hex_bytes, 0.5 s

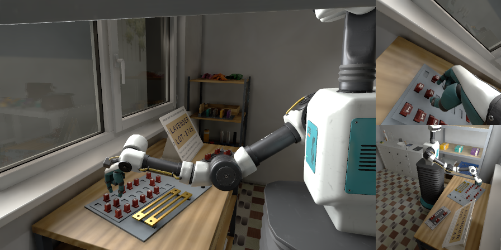R -266 472 806, 0 100 0, -82 0 57, 22, tips 15 21 124, 15 73 126, 7 43 74, -10 41 66, -21 39 59. Base. Camera 544, 0 25 97, 100 -2 0

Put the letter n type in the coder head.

8057FF871800800800C55800800800800800800800800800800800800800800800800800800
